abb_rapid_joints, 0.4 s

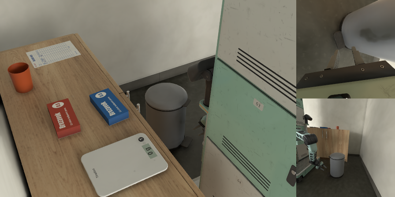R joints 30 91 11 117 -32 -52 50, 595 -114 166, 54 34 -77, 64 41 64, 38. Torso joints 274. Camera -548 799 1589, 69 -35 -63, -47 -88 -2
MoveAbsJ [30.4,91.4,10.9,116.9,-32.0,-51.9,50.3], vmax, fine, tool0;
g_MoveTo 38.3;
Set_torso [274.2];

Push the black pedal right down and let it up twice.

MoveAbsJ [31.5,87.9,10.3,121.6,-33.0,-52.9,50.3], vmax, fine, tool0;
g_MoveTo 110.0;
